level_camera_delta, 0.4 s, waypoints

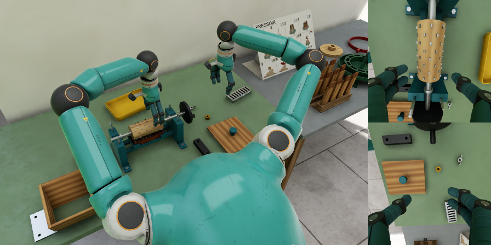R 148 720 950, 1 100 0, -48 0 88, 66, tips 0 -42 146, 12 41 147, -12 41 147. L -125 757 819, 0 100 0, -48 0 88, 80, tips 0 49 145, 12 -48 147, -12 -47 147. Base. Camera 921, -1 70 71, 100 1 0

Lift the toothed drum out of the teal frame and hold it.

R500499500500500500501t500499500i500500500m500500500 L504533501500500500488t500493500i500506500m500506500 B500500500
